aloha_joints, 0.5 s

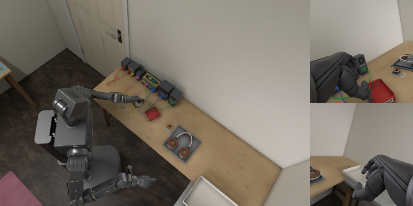R joints -17 28 1 130 -2 -42 58, 478 -270 204, 62 24 -75, 76 -42 50, 14, tips 14 20 91, 14 58 92, 5 37 62, -8 34 55, -18 33 50. L joints -26 34 4 128 2 -33 62, 446 282 163, 56 -30 -77, -81 -38 -44, 19, tips 13 -17 91, 14 -62 91, 5 -37 62, -8 -34 55, -18 -33 50. Torso joints 819. Base. Camera 376 -511 1700, 10 46 -88, 99 -9 7
[-0.459, 0.590, 0.062, 2.227, 0.027, -0.568, 1.076, 0.24, 0.013, -0.017, 0.091, 0.014, -0.062, 0.091, 0.005, -0.037, 0.062, -0.008, -0.034, 0.055, -0.018, -0.033, 0.050, -0.300, 0.487, 0.024, 2.270, -0.042, -0.729, 1.018, 0.18, 0.014, 0.020, 0.091, 0.014, 0.058, 0.092, 0.005, 0.037, 0.062, -0.008, 0.034, 0.055, -0.018, 0.033, 0.050, 0.819, 0.000, 0.000, 0.000]

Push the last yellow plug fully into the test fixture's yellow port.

[-0.624, 1.255, -0.136, 1.985, 0.559, -0.120, 1.109, 0.03, 0.014, -0.031, 0.086, 0.016, -0.046, 0.086, 0.005, -0.037, 0.060, -0.008, -0.034, 0.054, -0.018, -0.033, 0.048, -0.300, 0.487, 0.024, 2.270, -0.042, -0.730, 1.018, 0.18, 0.014, 0.020, 0.091, 0.014, 0.058, 0.092, 0.005, 0.037, 0.062, -0.008, 0.034, 0.054, -0.018, 0.033, 0.049, 0.819, 0.000, 0.000, 0.000]
